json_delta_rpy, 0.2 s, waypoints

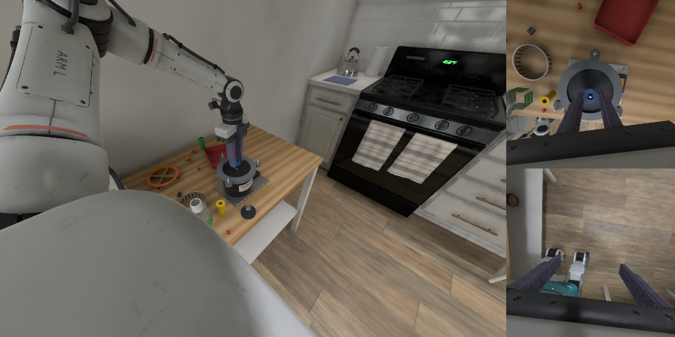R 313 -203 355, 0 0 -100, 0 -100 0, 128. L 438 457 154, 1 1 -100, 97 26 1, 32. Base. Head 45 42. Camera 129 59 562, 53 52 -67, 71 -71 0

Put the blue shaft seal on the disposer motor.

{"left": {"position": {"x": 0.0, "y": 0.0, "z": -5.0}, "grip": 0.18}, "base": {"forward": -0.2, "left": 0.0, "turn_left": 0.0}}
